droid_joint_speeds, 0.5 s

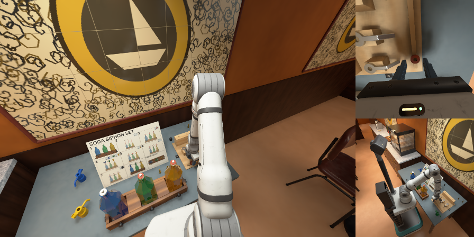R joints 15 44 128 1 9 65, 445 -101 789, 0 0 -100, -99 -16 -1, 41. Torso joints 538. Base. Camera 5 126 1578, 73 -21 -65, -28 -96 0

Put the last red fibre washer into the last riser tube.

[0.00, 0.08, -0.02, 0.01, -0.07, -0.01, 0.63, 0.000, 0.000, 0.000, 0.000]
